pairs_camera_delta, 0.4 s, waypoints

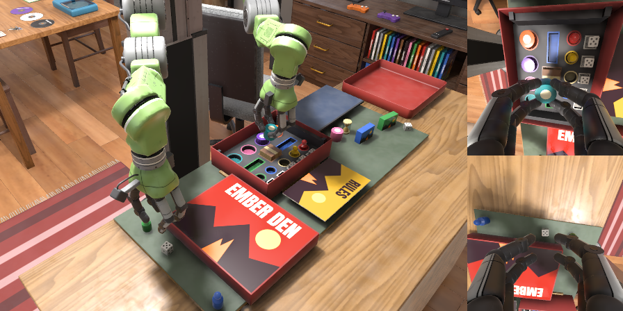R -151 125 823, 1 78 63, -81 -37 46, 29, tips 18 -22 147, 18 23 147, -18 22 146, -18 -22 146. L 101 -74 1079, -11 69 72, 69 57 -45, 13, tips 19 15 145, 18 -14 145, -18 -13 145, -18 15 145. Base. Camera 1546, 0 -78 -63

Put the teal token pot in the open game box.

R: position x=+0 y=+0 z=+0 thumb thumb_x=+0 thumb_y=+0 thumb_z=+0 index index_x=+0 index_y=+0 index_z=+0 middle middle_x=+0 middle_y=+0 middle_z=+0 ring ring_x=+0 ring_y=+0 ring_z=+0 | L: position x=-83 y=+36 z=+6 rotation rx=+1.1 ry=-1.4 rz=+1.2 grip=-13 thumb thumb_x=-1 thumb_y=-5 thumb_z=-2 index index_x=+1 index_y=+6 index_z=-2 middle middle_x=+1 middle_y=+8 middle_z=-3 ring ring_x=+1 ring_y=-8 ring_z=-3 | base forward=+0 left=+0 turn_left=+0.0
